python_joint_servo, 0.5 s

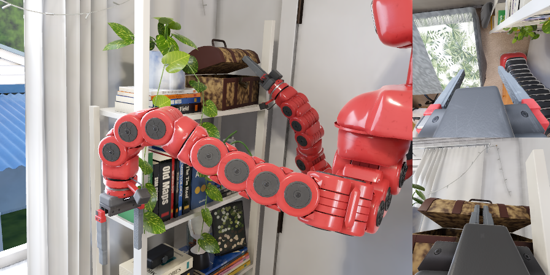R joints -12 17 21 34 9 -20 34, 632 -78 1657, 78 13 61, 16 -99 0, 8. L joints 94 36 -30 5 19 -39 -27, 489 560 1234, 0 0 -100, 0 -100 0, 80. Torso joints 838. Camera -123 1009 1657, 63 -74 -21, -75 -66 4
right.servo_j([-0.207, 0.300, 0.361, 0.599, 0.157, -0.346, 0.596])
right.gripper.move(0.008)
left.servo_j([1.633, 0.634, -0.518, 0.086, 0.325, -0.689, -0.463])
left.gripper.move(0.080)
torso.move(0.838)

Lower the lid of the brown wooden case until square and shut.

right.servo_j([-0.197, 0.224, 0.303, 0.599, -0.096, -0.255, 0.649])
right.gripper.move(0.000)
